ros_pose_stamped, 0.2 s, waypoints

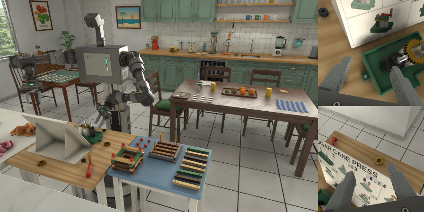R 532 -254 365, 58 41 -70, 58 -82 -1, 53. L 359 73 146, 45 -42 -79, -67 -74 1, 66. Base. Camera 1569 828 880, -89 -22 -40, -24 97 -1
right_pose: {position: {x: 0.5325, y: -0.2536, z: 0.3654}, orientation: {x: -0.880, y: -0.278, z: -0.366, w: 0.120}}
right_gripper: {position: 0.0533}
left_pose: {position: {x: 0.3590, y: 0.0727, z: 0.1456}, orientation: {x: 0.883, y: -0.341, z: 0.301, w: 0.121}}
left_gripper: {position: 0.0655}
base: {forward: 0.0000, left: 0.0000, turn_left: 0.000}

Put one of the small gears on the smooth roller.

right_pose: {position: {x: 0.5318, y: -0.2535, z: 0.3655}, orientation: {x: -0.880, y: -0.278, z: -0.367, w: 0.119}}
left_pose: {position: {x: 0.3675, y: 0.1163, z: 0.1105}, orientation: {x: 0.899, y: -0.294, z: 0.307, w: 0.105}}
